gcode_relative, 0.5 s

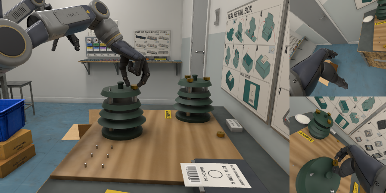R 472 -241 190, -1 0 -100, 76 -65 -1, 23, tips 15 28 124, 24 67 125, 5 65 125, -10 42 56, -22 42 51. L 435 273 289, 0 0 -100, -100 0 0, 96, tips 15 12 123, 21 -106 124, 4 -106 125, -13 -107 122, -28 -104 102. Base. Camera 67 -813 321, 60 76 -25, 79 -62 0

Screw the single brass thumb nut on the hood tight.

T1 G91 G1 X0.7 Y0.4 Z2.0 A0.2 B-0.1 C55.3 S26.3
T1 M100 (thumb) 0.0 -1.0 0.0
T1 M100 (middle) 1.0 2.1 0.1
T1 M100 (ring) 0.2 -2.0 6.2
T1 M100 (little) -0.1 -1.5 5.0
T2 G91 G1 X0.3 Y0.4 Z-0.2
